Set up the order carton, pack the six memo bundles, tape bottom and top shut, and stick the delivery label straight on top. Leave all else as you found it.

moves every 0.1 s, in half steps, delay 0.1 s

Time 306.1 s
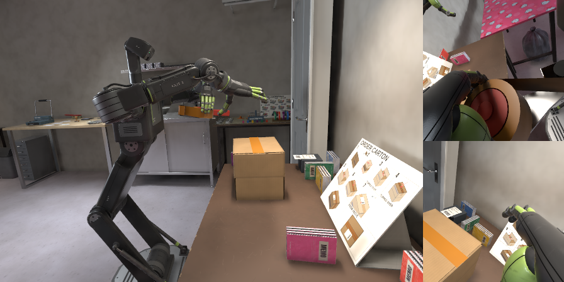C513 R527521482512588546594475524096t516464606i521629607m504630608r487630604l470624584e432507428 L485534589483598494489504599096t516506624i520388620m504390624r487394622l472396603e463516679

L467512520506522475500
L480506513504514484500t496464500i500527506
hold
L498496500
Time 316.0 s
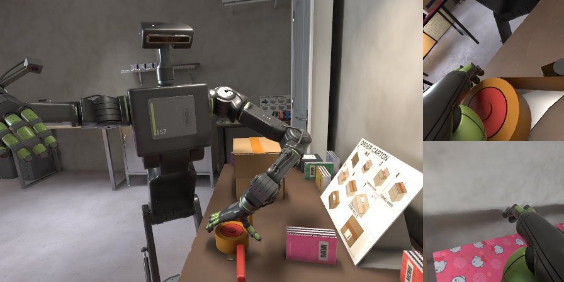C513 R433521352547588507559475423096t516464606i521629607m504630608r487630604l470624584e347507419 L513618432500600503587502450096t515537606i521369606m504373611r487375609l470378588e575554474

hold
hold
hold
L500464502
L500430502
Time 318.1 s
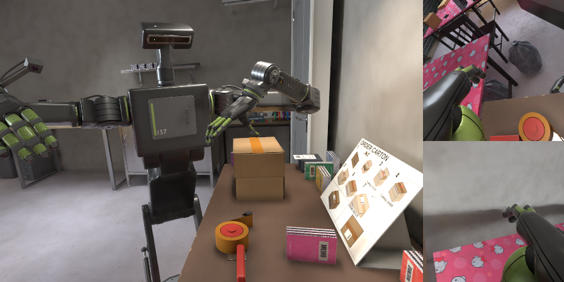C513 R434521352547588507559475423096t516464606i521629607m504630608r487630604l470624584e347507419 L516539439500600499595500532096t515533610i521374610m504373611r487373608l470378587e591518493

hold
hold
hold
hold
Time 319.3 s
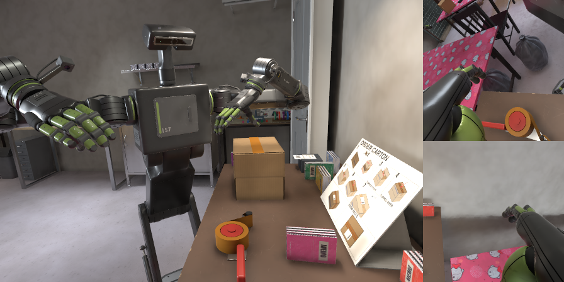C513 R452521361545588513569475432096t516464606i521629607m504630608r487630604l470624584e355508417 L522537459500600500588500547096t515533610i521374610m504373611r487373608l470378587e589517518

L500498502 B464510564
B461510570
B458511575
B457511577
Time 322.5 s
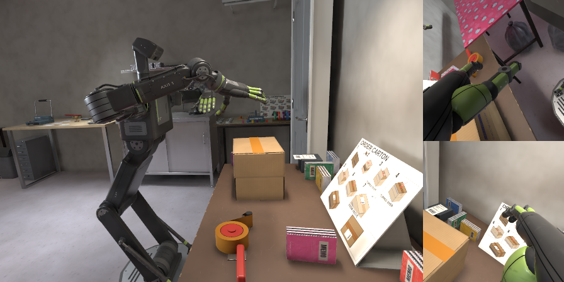C513 R526521474517588544596475513096t516464606i521629607m504630608r487630604l470624584e424507431 L491537589500600500516500599044t578412579i526359599m505348604r483357600l462378586e482517680

Lt487493499
Rt503502502i500501500 Lt492497500r500498498
Rt529521511i501504498m500503500r500501500
Rt558553507i503509494m500508501r499505499l498501499 Lt497499500
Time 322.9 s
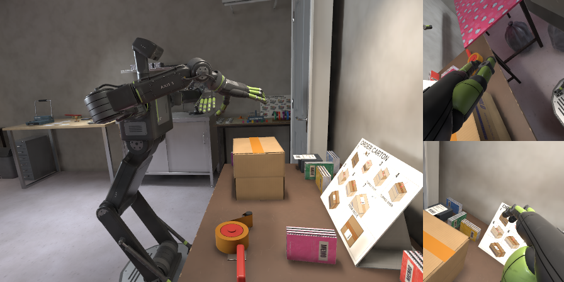C513 R526521474517588544596475513096t516464606i521630607m504630608r487630604l470624584e424507431 L491537589500600500516500599031t558397574i527357597m505346602r482356598l460377585e482517680

Rt564585489i505511492m500518496r497507498l495500499
Rt535603466i504508494m500517495r496511495l492501499
Rt491592460i503504496m500513494r496507497l492501498
Rt471561472i501502497r498504498l495500499
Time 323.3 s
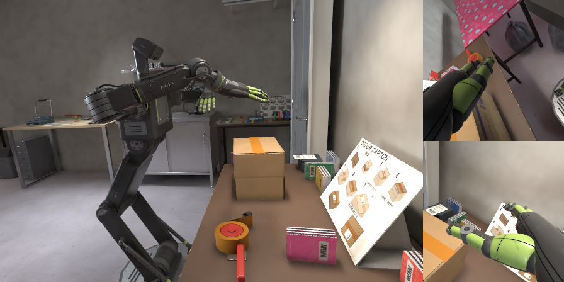C513 R526521474517588544596475513071t587560593i526641599m504650604r484641601l464624585e424507431 L491537589500600500516500599030t555397574i527357597m505346602r482355598l460377585e482517680

Rt477527488r499503498l497501498
Rt488510495
R497500504504502501500t493502501i500501500l499501498 L502500502497494504500
R497508510510506503500r500501499l499501498 L512502502490484513500
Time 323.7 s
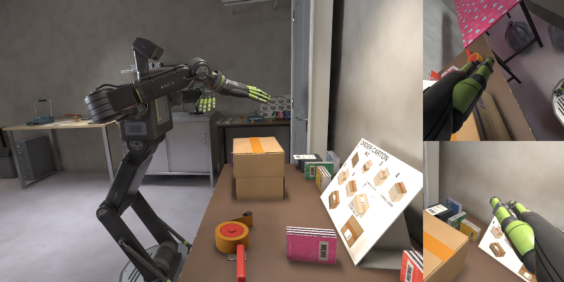C513 R526521474517588544596475513030t559603574i527643597m504653602r483645598l460623585e424507431 L491537589499600500516500599030t555397574i527357597m505346602r482355598l460377585e482517680

R496512516513508506500t497501501r500499500 L518504502485476518500
R496512518515508506500l500501498 L520506503485472520500
R494514515517508506500l500502497 L520506503485472520500
R494514515517508506500r500501499 L518506502485472520500
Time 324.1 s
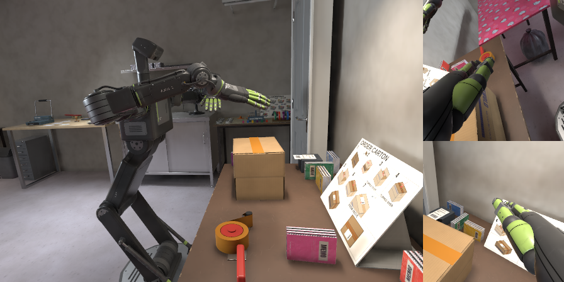C513 R525524477516584552598478505030t556604575i527644597m504653602r483644598l460622587e423509431 L495538588487598488497511599030t555397574i527357597m505346602r482355598l460377585e477520683

R494514515515508506500 L518506502485472520500
R494512515516510504500t501500500 L518506502485474520500
R494514515515510506500 L518506502485474520500
R496514516517508506500 L518506502485472520500
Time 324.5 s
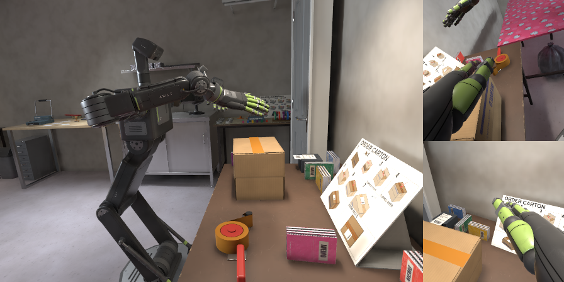C513 R524527480516577561598483495030t556604575i527644597m504653602r483645597l461622587e421510431 L499540588475593474474520595030t555397574i527357597m505346602r482355598l460377585e471521687

R496514516517508506500 L518506502485472520500
R494514515515508506500t499501500 L516506502483472520500
R494514515516508504500t498501500 L516506502483472520500
R494512515516510504500t499500500 L516508502485474520500
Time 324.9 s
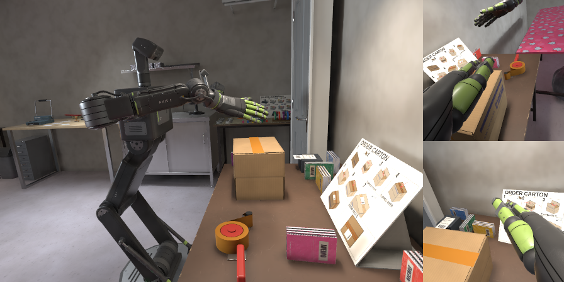C513 R524530483516571569599488489030t557604574i527644597m504653602r483645597l461622587e420512431 L502541588469586459454524585030t555397574i527357597m505346602r482355598l460377585e465522690

R494512515515510506500t501500500 L516508502485474520500
R494514515517508506500 L516506502485472520500
R494516515517508506500t500501500 L516506502485472520500
R494514515515508506500 L516508502485474520500
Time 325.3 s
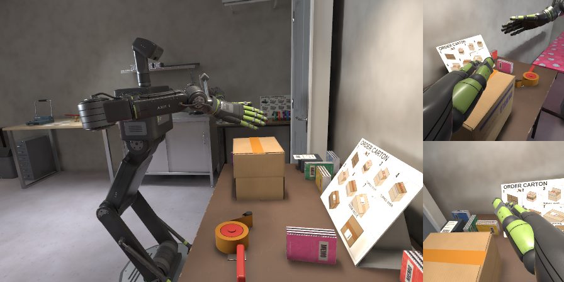C513 R523534487519561577598495480030t557604574i527644597m504653602r483645597l461622587e418513431 L507543587467573441431524568030t555397574i527357597m505346602r482355598l460377585e460521692

R494514515515508506500t499500500 L514508500485474520500
R494514515515508506500t498501500 L514508502485472520500
R494514515515510506500 L514506502485472520500
R494514515517510506500t499500500 L514506500485472520500
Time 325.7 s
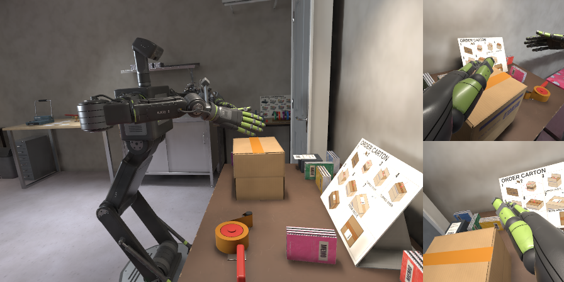C513 R522537490521553582596503473030t556604574i527644597m504653602r483645597l460622587e417514430 L510544587470560426415519550030t555397574i527357597m505346602r482355598l460377585e456521693

R494514515518508504500 L514508500485472520500
R494514515516508504500t501500500 L514508502485472520500
R494514517515508506500 L514506500485474520500
R494514517517508506500 L514508500485472520500
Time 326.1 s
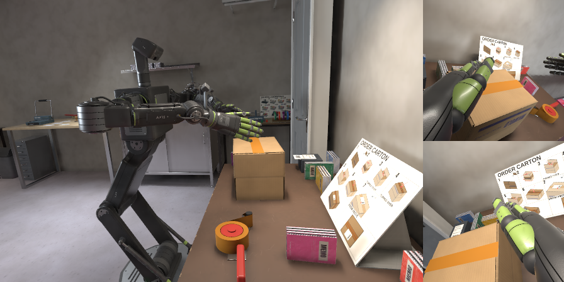C513 R522540493524545586594510468030t556604574i527644597m504653602r483645597l460622587e417515430 L514545587477549416406510532030t555397574i527357597m505346602r482355598l460377585e454520694

R494514515515508506500t499500500 L512508502485474520500
R494510511513508506500 L510504501488478516500
R494508511512506504500l500501498 L508504499490480515500
R494510511510506503500 L508504499490482515500
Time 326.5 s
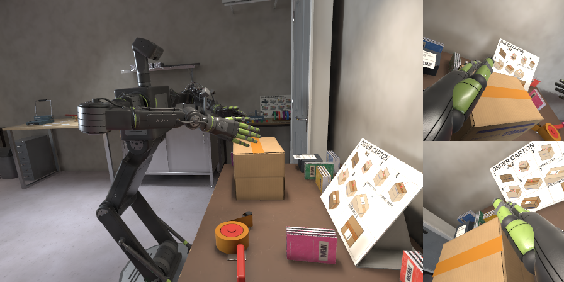C513 R521543497528535589591519464029t555604574i527644597m504653602r483645597l460622587e417515430 L518547586489536407401498511030t555397574i527357597m505346602r482355598l460377585e454520694

R494510511512506504500l499503497 L508504499490480517500
R496510514514506504500 L510504499488478516500
R494512515513508506500 L512504500486476516500
R494514515513508506500l500500499 L512506500485474518500
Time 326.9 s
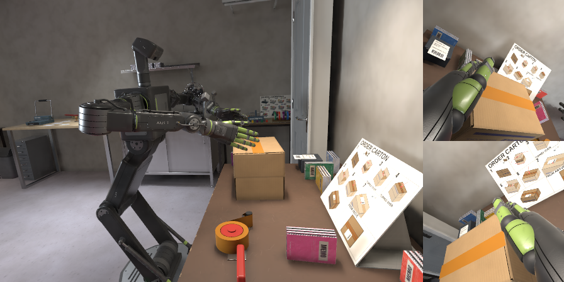C513 R521545499531528591589524462030t555604574i527644597m504653602r483645597l460624585e417516430 L520548586498528404401487499030t555397574i527357597m505346602r482355598l460377585e454522694

R496516516515508506500l500499501 L514508498485472520500e507538493
R496520518515508506500 L515512496485474520500
R502530516513508506500 L517522494488478516500
R510540516512506504500 L521534491490482513500
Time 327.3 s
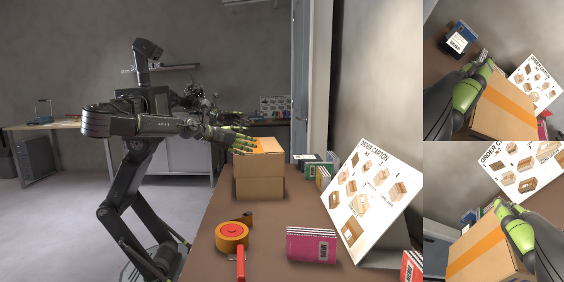C513 R520550503536519591585533459030t555604574i527644597m504653602r483645597l460623585e419518431 L525551585515517403407470480030t555397574i527357597m505346602r482355598l460377585e456530692

R518554517510504503500 L526552487492486511500e511574475
R524568517508504503500 L530566486495490507500e505588466
R532580517 L532580484497494504500e496598459
R534588515 L535586481e496588455
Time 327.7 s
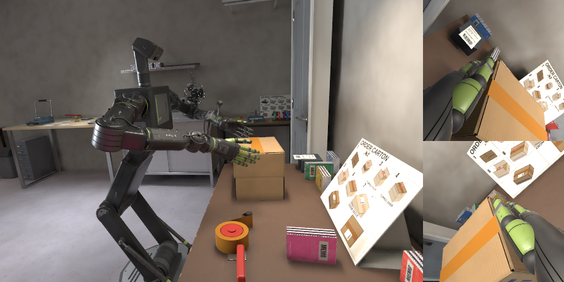C513 R525563507538514591583538459030t555604574i527644597m504653602r483645597l460623585e424528432 L532563582523514404411463473030t555397574i527357597m505346602r482355598l460377585e458545687

R523562509e517564521 L522560487
R508522503e503532510 L507522495
Re500506502
R496496501
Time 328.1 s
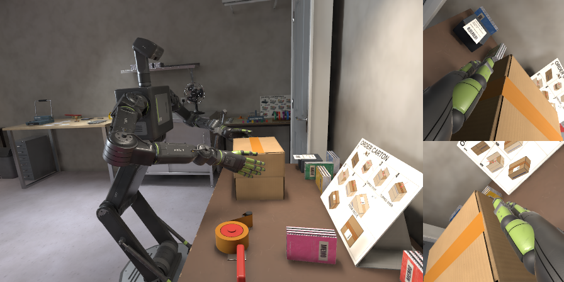C513 R530574508538514591583538459030t555604574i527644597m504653602r483645597l460623585e429541436 L536574580523514404411462473030t555396574i527357597m505346602r482355598l460377585e458557681

hold
hold
hold
R502500498 L500496500
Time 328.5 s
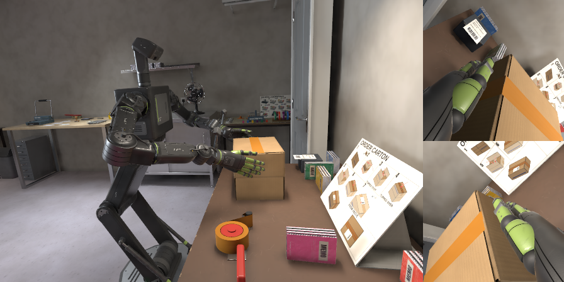C513 R530574508539514591583538459030t555604574i527644597m504653602r483645597l460623585e429541436 L536574580524514404411462473030t555396574i527357597m505346602r482355598l460377585e458557681

L500496500
hold
hold
R484464486 L487464518
R468430469500502500500 L475430537
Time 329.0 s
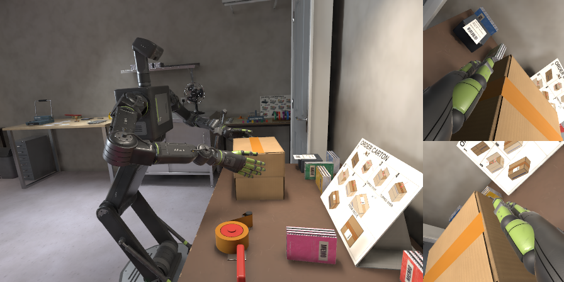C513 R530574508539514591583538459030t555604574i527644597m504653602r483645597l460623585e429541436 L536574580524514404411462473030t555396574i527357597m505346602r482355598l460377585e458557680

R461416462 L468416542
R461420464 L470420540500502500500
R468430469500500498500 L477432535
R475442474e458464496 L482442530
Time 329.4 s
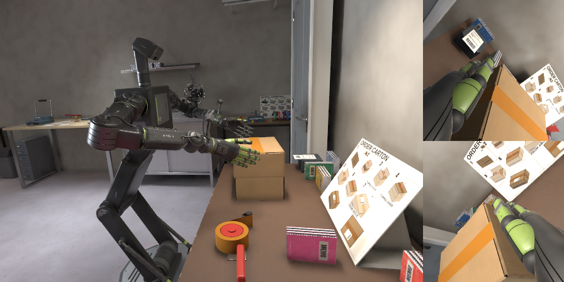C513 R523558500540514591582538458030t555604574i527644597m504653602r483645597l460623585e420525431 L530558588523514404411462473030t555396574i527357597m505346602r482355598l460377585e454541690

R479450477500500500500e460480498 L485450524
R484466486e474488500 L490468515
Re492494499 L495486505
hold
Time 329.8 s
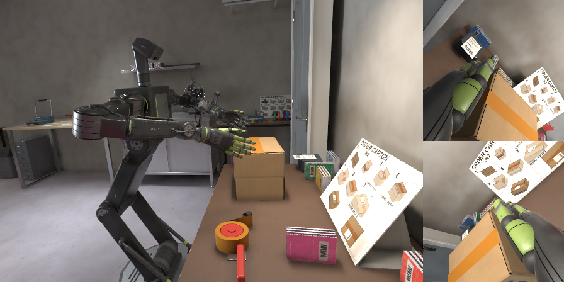C513 R519547495540514590582538458030t555604574i527644597m504653602r483645597l460623585e412519430 L527547593523514404411462473030t555396574i527357597m505346602r482355598l460377585e451526694

hold
hold
hold
L496498499
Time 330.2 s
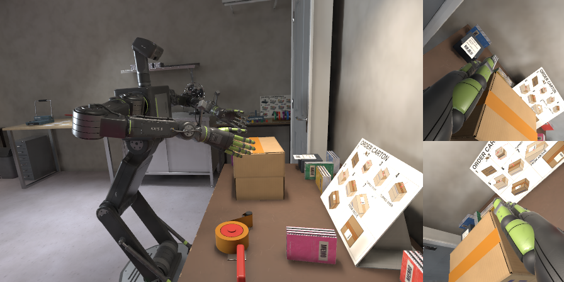C513 R519547496540514591582538458030t555604574i527644597m504653602r483645597l460623585e412519430 L528547594523514404411462473030t555396574i527357597m505346602r482355598l460377585e451525695

R496498501 L494498499
hold
hold
R498498500
hold
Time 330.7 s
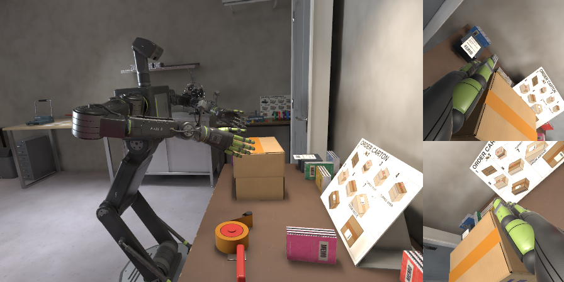C513 R518547496540514591582538458030t555604574i527644597m504653602r483645597l460623585e412519430 L527547593523514404411462473030t555396574i527357597m505346602r482355598l460377585e451525695

B500500499
B502501493
B504502485
B505503477
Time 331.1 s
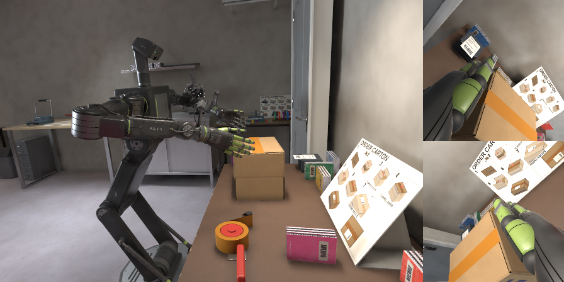C513 R518547495541514590582538457030t555604574i527644597m504653602r483645597l460623585e411519431 L527547593522514404411462474030t555396574i527357597m505346602r482355598l460377585e452525694

B507503469
B509504462
B511505454
B512506448
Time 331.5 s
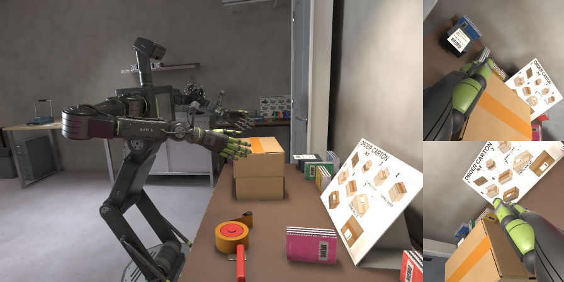C513 R514547487549514586578538450030t555604574i527644597m504653602r483645597l460623585e402519432 L533547583514514402409462482030t555396574i527357597m505346602r482355598l460377585e467525691

B514507441
B515507436
B516507432
B517508428
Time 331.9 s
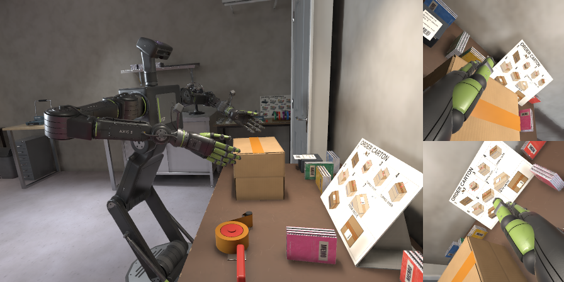C513 R505547472563514576568538437030t555604574i527644597m504653602r483645597l460623585e385519438 L540547564496514401407462498030t555396574i527357597m505346602r482355598l460377585e495525681

B518509423
B519508421
B520508419
B520509419
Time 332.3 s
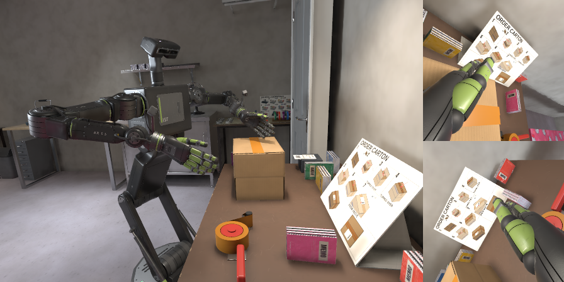C513 R492547457577514562554538425030t555604574i527644597m504653602r483645597l460623585e365519450 L545547540476514404409462517030t555396574i527357597m505346602r482355598l460377585e527525661

B519509418
B519508419
B519508420
L498498502 B518508422
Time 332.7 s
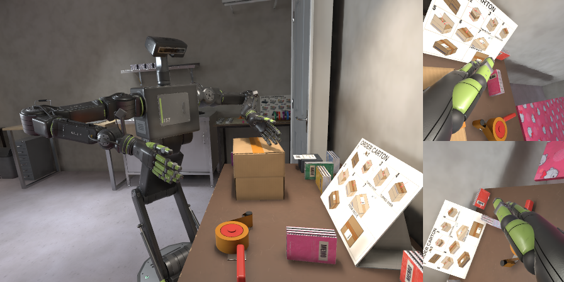C513 R472548442590514541533538414030t555604574i527644597m504653602r483645597l460623585e347519467 L544547510453514413416462539030t555396574i527357597m505346602r482355598l460377585e557525632

B517508426
B517508431
B516508434
B514507439
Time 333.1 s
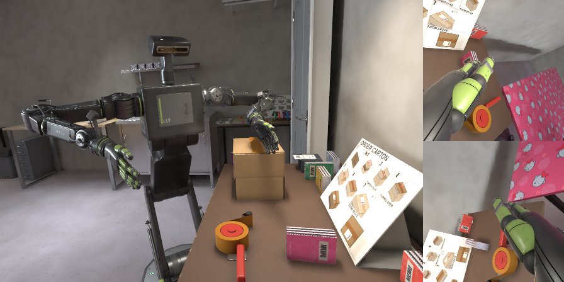C513 R448547433598514517510538408030t555604574i527644597m504653602r483645597l460623585e335519486 L534547480432514428429462559030t555396574i527357597m505346602r482355598l460377585e577525600

B513506445
B512505452
B510504459
B508504466
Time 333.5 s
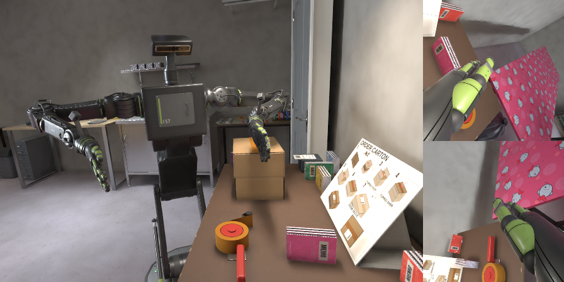C513 R433547431599514501496538408030t555604574i527644597m504653602r483645597l460623585e329519502 L526547464422514439439462570030t555396574i527357597m505346602r482355598l460377585e586525573

B506503474
B504502482
B502501490
hold
